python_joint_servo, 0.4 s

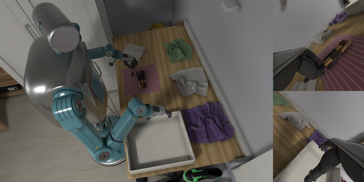R joints 10 21 -17 128 9 -92 26, 420 -209 952, 0 0 -100, 100 0 0, 96, tips 15 -12 123, 21 106 124, 4 106 125. L joints -26 17 7 123 25 -46 -9, 344 283 845, 19 -4 -98, -96 17 -20, 13, tips 15 -32 124, 21 -60 125, 4 -61 126. Torso joints 389. Base. Camera 318 -638 1915, 1 55 -84, 98 -18 -11
right.servo_j([0.177, 0.371, -0.291, 2.238, 0.152, -1.611, 0.451])
right.gripper.move(0.096)
right.move_thumb(0.015, -0.012, 0.123)
right.move_index(0.021, 0.106, 0.124)
right.move_middle(0.004, 0.106, 0.125)
left.servo_j([-0.446, 0.297, 0.119, 2.144, 0.438, -0.798, -0.160])
left.gripper.move(0.013)
left.move_thumb(0.015, -0.032, 0.124)
left.move_index(0.021, -0.060, 0.125)
left.move_middle(0.004, -0.061, 0.126)
torso.move(0.389)
base.move(0.000, 0.000, 0.000)

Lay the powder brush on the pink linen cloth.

right.servo_j([0.176, 0.371, -0.291, 2.236, 0.153, -1.609, 0.450])
left.servo_j([-0.441, 0.072, -0.039, 2.131, 0.015, -0.725, 0.030])
left.gripper.move(0.000)
left.move_thumb(0.015, -0.035, 0.123)
left.move_index(0.021, -0.058, 0.124)
left.move_middle(0.004, -0.060, 0.125)
